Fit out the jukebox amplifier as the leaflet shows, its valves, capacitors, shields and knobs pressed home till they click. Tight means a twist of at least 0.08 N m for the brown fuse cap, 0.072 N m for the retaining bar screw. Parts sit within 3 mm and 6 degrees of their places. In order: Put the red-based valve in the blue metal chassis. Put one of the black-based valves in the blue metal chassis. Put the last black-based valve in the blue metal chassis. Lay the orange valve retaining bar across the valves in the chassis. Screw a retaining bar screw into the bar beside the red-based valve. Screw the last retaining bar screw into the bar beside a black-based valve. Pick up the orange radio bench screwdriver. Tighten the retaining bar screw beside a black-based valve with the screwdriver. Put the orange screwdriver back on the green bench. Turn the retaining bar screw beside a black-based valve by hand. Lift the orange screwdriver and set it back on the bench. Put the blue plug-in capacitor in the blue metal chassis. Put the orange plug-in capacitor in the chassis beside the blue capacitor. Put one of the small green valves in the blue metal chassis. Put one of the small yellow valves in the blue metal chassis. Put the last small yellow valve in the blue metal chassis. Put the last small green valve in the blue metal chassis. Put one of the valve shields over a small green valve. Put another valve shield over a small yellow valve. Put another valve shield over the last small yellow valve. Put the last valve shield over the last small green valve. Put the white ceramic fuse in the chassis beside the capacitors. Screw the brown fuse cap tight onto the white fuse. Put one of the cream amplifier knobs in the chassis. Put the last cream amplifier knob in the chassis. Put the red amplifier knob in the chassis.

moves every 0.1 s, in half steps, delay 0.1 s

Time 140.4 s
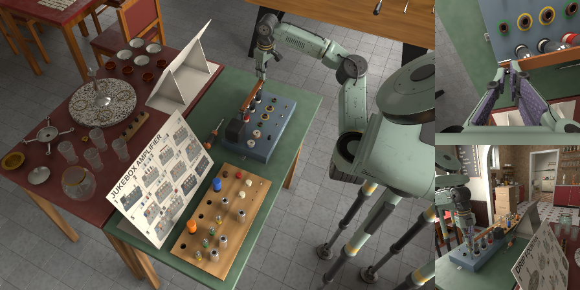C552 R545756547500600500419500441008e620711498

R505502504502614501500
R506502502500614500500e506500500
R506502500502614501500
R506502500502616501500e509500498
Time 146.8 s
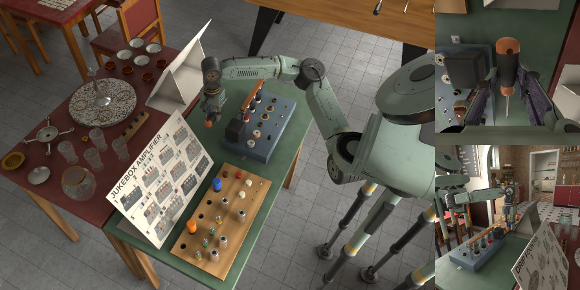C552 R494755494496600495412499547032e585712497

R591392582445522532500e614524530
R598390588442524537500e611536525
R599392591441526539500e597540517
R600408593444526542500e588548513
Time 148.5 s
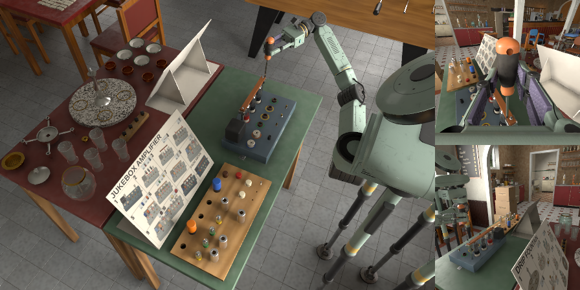C552 R550721545417513446445499584032e633750502

R495500503
R490500506501500498500
R490500506
R490500506
R490500506
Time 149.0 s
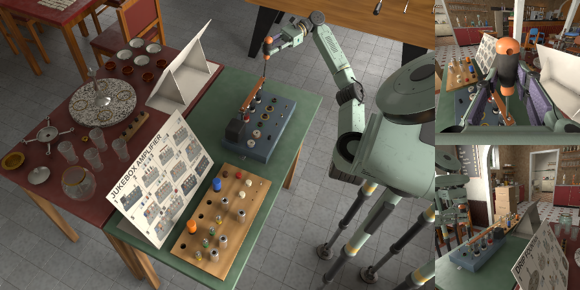C552 R548721546417514446445500584032e630749503

R493500504
R498502501501500498500
R500504500
R500508500
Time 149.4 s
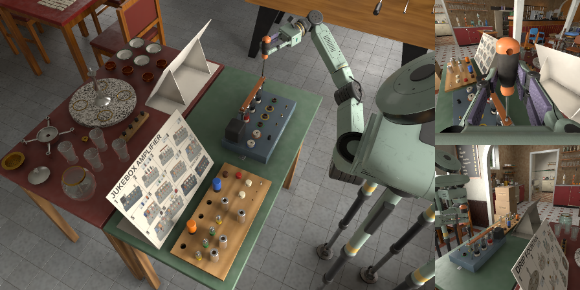C552 R547722547417515446445500584032e629748503

R500512500
R500512500
R500500500
R498498501
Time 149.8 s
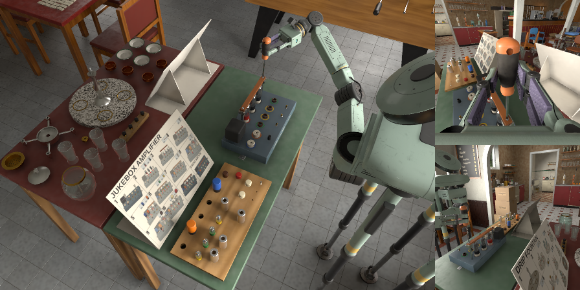C552 R547722546417514446445500584032e630749503

hold
hold
hold
hold
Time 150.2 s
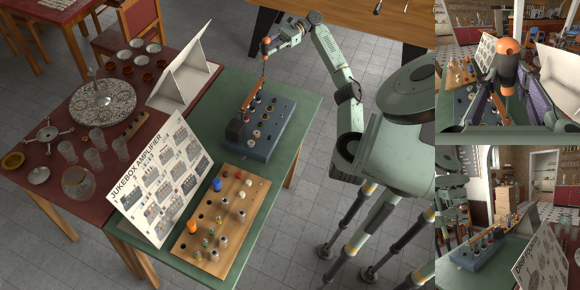C552 R547722546417515446445500584032e629749503

R500486500501496502500
R500472500501492502500
R500468500500494500500
R500470500
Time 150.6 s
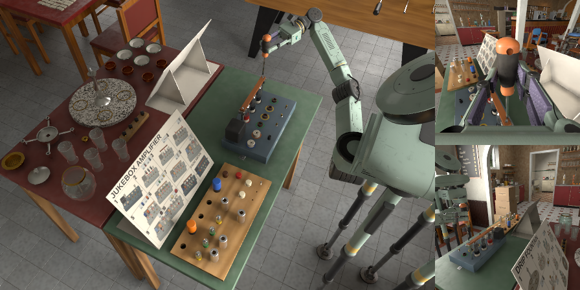C552 R547718547419515443442500582032e626745504

R500474500
R501482498
R510504494500504500500
R519524491500508500500
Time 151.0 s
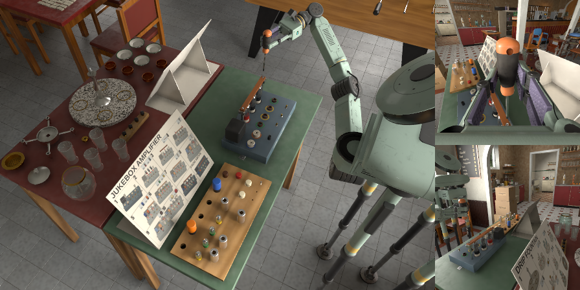C552 R547715546419515444443500582032e626744504

R517534492
R507530496
R500518500
R500506500
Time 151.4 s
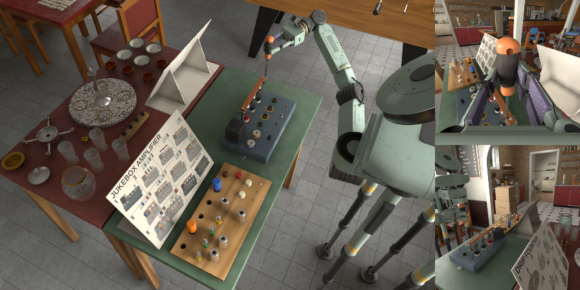C552 R550721545417515446445500584032e631750502

hold
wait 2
R495500503
R492502506
R490504506e496496499
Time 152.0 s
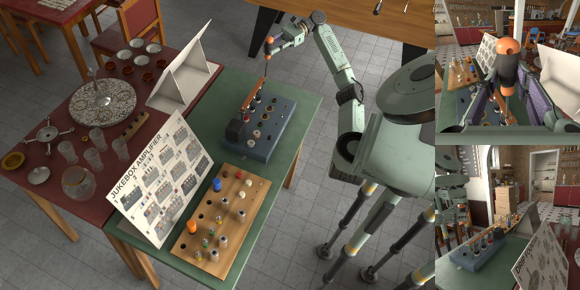C552 R549721545417515446445500583032e630750503

R490504506498502501500e500498500
R490502506
R495502503500502500500
hold
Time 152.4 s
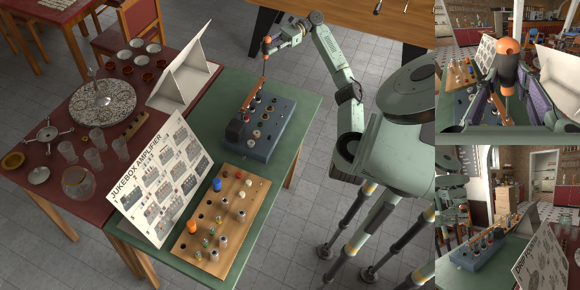C552 R547721547417514446446500584032e630749503

R500504500
R500510500
R500512500
R500512500
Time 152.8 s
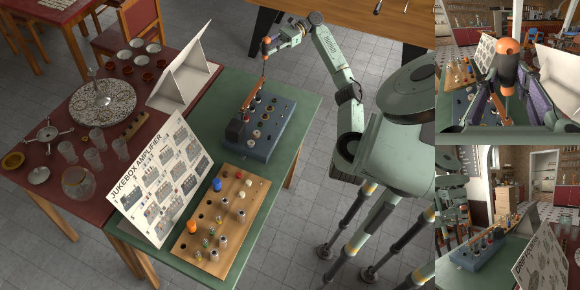C552 R547722546417514447446500584032e630750503

R499498502
hold
hold
R501498498
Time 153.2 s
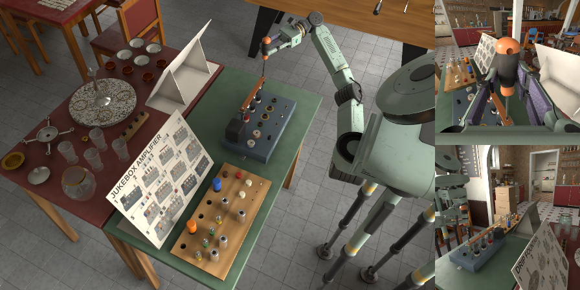C552 R547722547417514447446501584032e630750503

hold
hold
R499484502500496500500
R499472502500492500500
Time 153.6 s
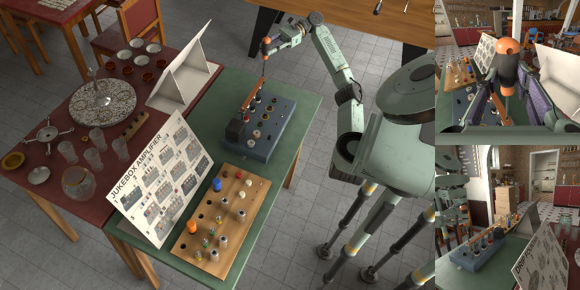C552 R547722546417514446446500584032e629749503

R499468498
R501470498
R500474500
R502484501
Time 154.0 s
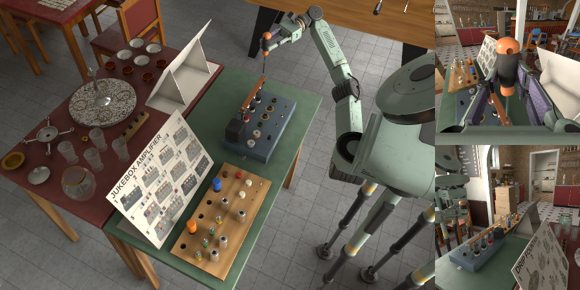C552 R547715546419514444443500582032e626744504

R510506494499504502500
R517524490499506502500
R515532492
R507530498500502500500
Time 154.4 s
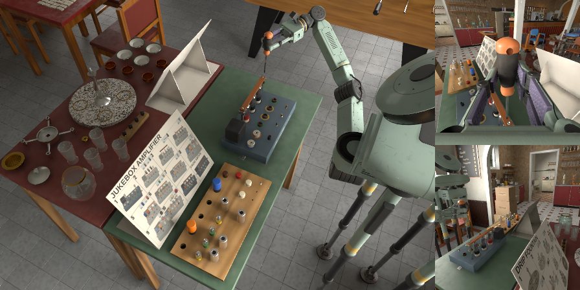C552 R549717545417514446446500584032e631749503

R502518501
hold
R501500498
hold
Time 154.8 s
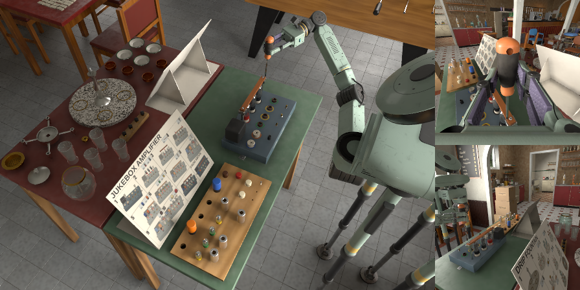C552 R550720545417514447446500584032e632751502

hold
R495502503e499492502
R490502506
R490502506
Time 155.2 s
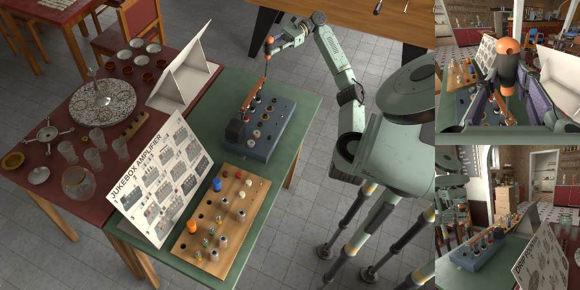C552 R549721545417514446446500584032e632750502

R491502504
R492504506
R495502505
R498502501
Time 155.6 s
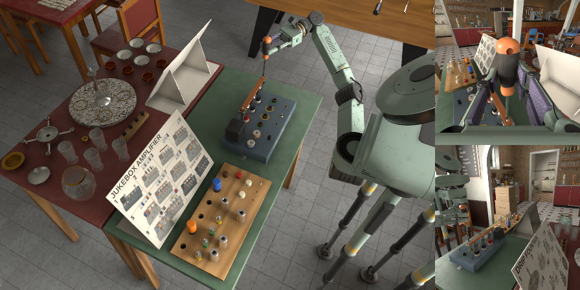C552 R547722547417514446446500584032e630750503

R500504500
R500508500
R500510500
R500514500499498502500
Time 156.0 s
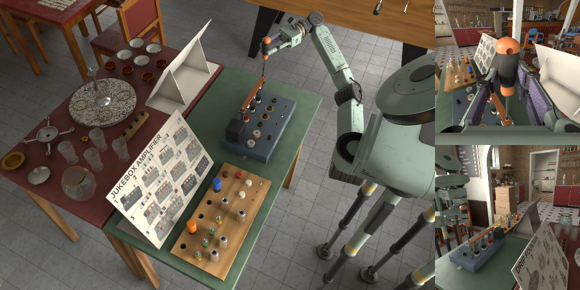C552 R547722546417514446446500584032e630751503

R500500500500500500500
hold
R498500501
hold
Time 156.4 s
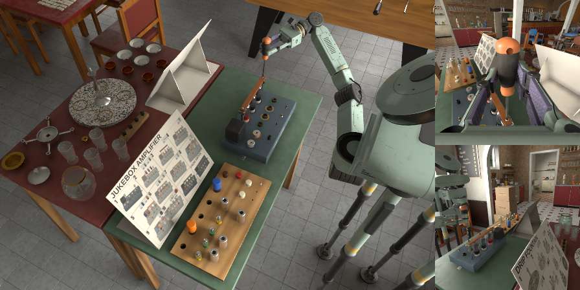C552 R547722546417513446446500584032e630751503

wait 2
R500506500
R500510500
R500512500500514500500
R498512499499528498500
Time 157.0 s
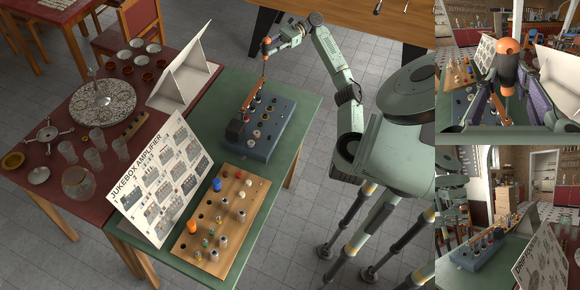C552 R547722546416513447447499585032e632753502

R500512500499534498500
R500512500499532498500
R500512500499520498500
hold
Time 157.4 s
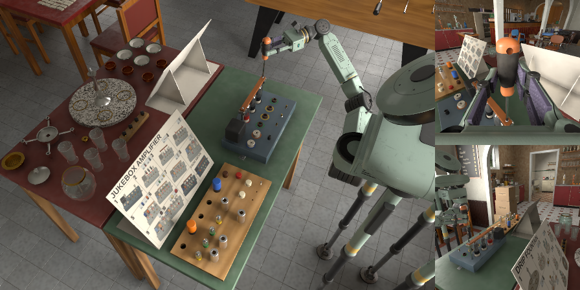C552 R547722546406512469468499595032e644760497

hold
R500512500499514496500e529504485
R500512500499528496500e552512471
R500512500499534498500e555518466
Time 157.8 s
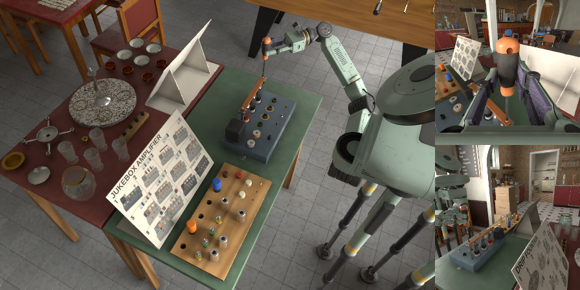C552 R547722546404512477476499597032e650761494

R500512500499532498500e551512467
R500512500499520498500
hold
hold
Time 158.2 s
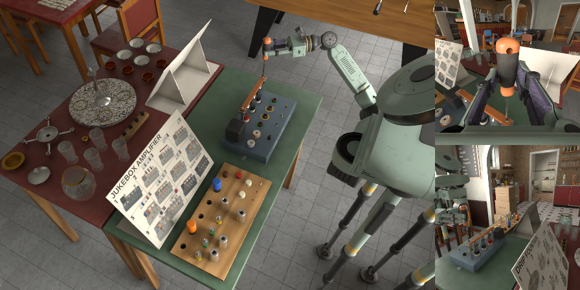C552 R548722545401511495495499600032e657763489

R498512499497514495500
R498512499499530496500
R499512498499534496500
R498512499497532495500
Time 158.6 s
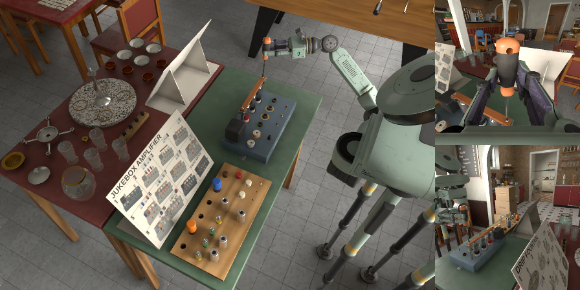C552 R548722545401512509509499600032e663762484

R498512499497520497500
hold
hold
hold
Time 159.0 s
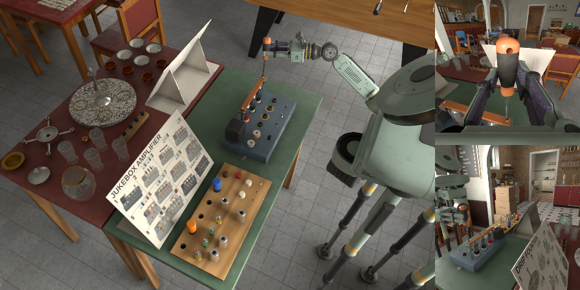C552 R548722545403511521521500598032e667760481

R498512499497514495500
R498512499497526495500e542438468
R499512498499520498500
hold
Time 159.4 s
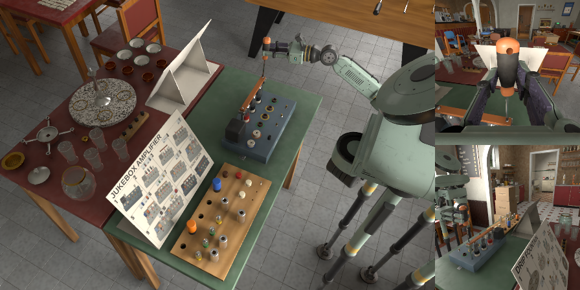C552 R548722545406511533533499594032e673752477

hold
hold
R498500501497496495500
R498488501497492495500
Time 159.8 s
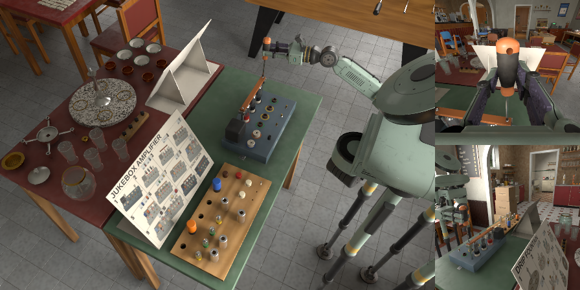C552 R547722545406513532532500595032e672752478

R500474500
R502468499
R501472498
R500482500499498502500
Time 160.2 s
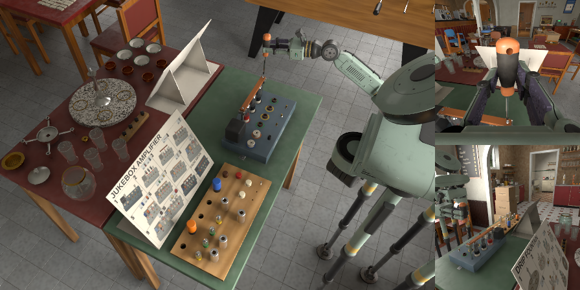C552 R547717545406514530530500595032e671749479

R502502492499490502500
R505518483501484502500
R504524487502488501500
R502522494
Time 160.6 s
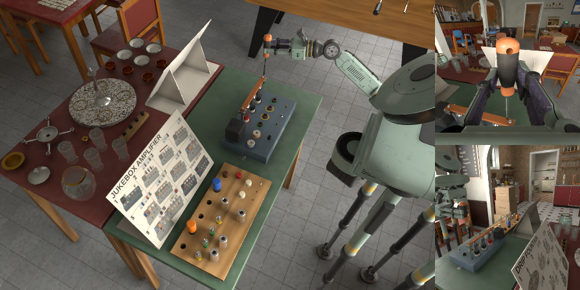C552 R548719542403513522522500597032e669756480

R500512500
hold
R500500500
hold
hold
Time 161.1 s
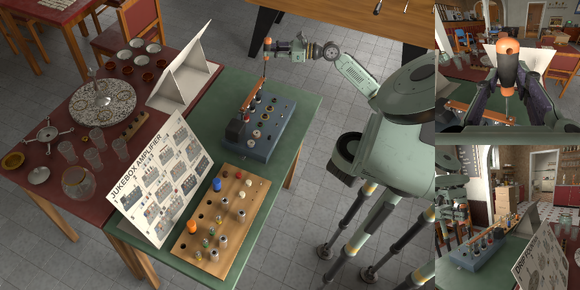C552 R548721542403513522522500598032e669757480

hold
R500498500
hold
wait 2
Re510478494
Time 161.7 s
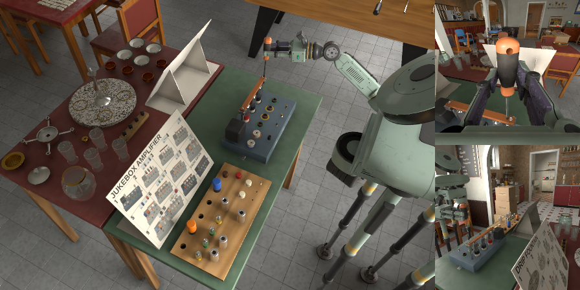C552 R548721542403513522522500598032e669757480

Re521450485
Re524436482
Re520432481
Re516436482
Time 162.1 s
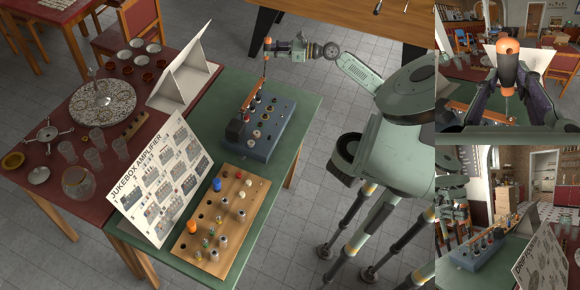C552 R548721542403513522522500598032e674745476

Re511438482
Re509442482
Re504452487
hold
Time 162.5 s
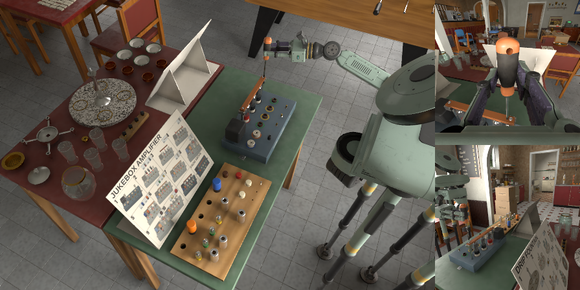C552 R548721542403513522522500598032e675733473

hold
hold
R499500502500502500500
R498502508500508500500
R497504510499512502500e502488494
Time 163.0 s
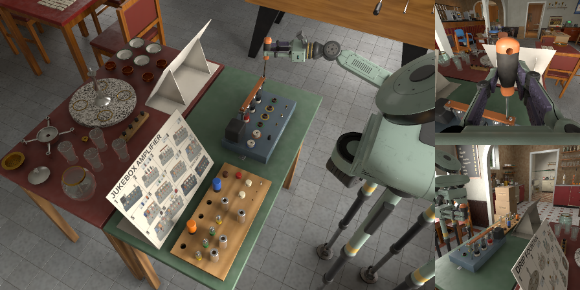C552 R548721543404513523523500597032e676731472

R497504510499512502500e501492496
R497504512498512499500e501488496
R498502508498508499500e499486498
Re501490496
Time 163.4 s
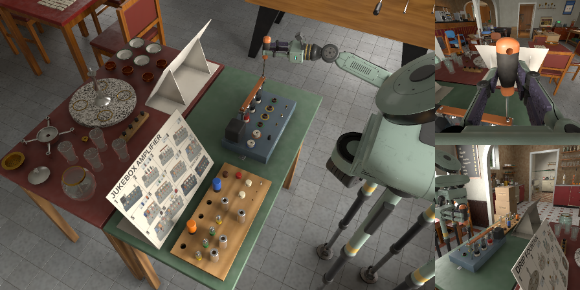C552 R547722545406513531532501595032e676729472

R500504500
R500508500
R500510500
R500514500
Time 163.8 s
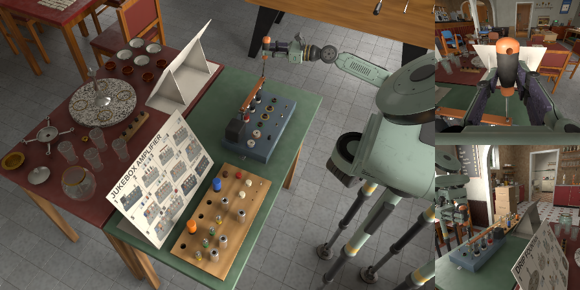C552 R547722545406513532532501595032e676729471

R500500500
R498498501
hold
hold
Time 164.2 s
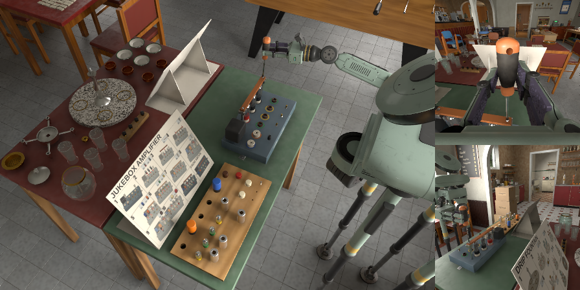C552 R547722545406513532532501595032e676728471

hold
hold
R500486500502496501500
R500474500502492501500e494520513
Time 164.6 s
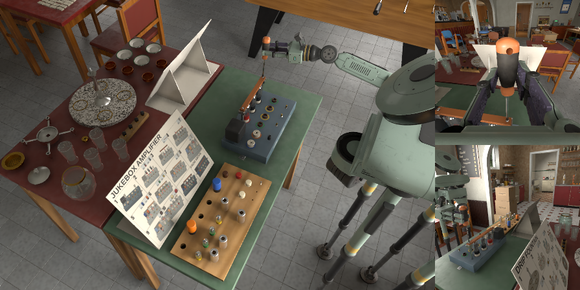C552 R547721545406513531531500595032e676729472

R500470500e492518514
R502470501e494500507
R501474498
R501482496
